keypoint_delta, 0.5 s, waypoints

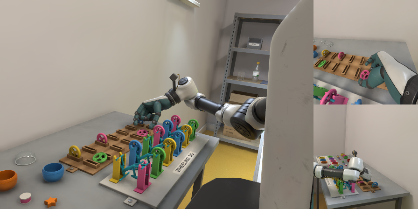R -19 308 836, -28 74 -62, -89 4 46, 32, tips 15 14 125, 15 79 125, 6 44 75, -10 40 66, -22 39 60. Base. Camera 359, 3 26 96, 100 -10 0

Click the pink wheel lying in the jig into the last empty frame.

R501532499504499497496499502t500500500i500500500m500500499r501500500l501500499 B500500500
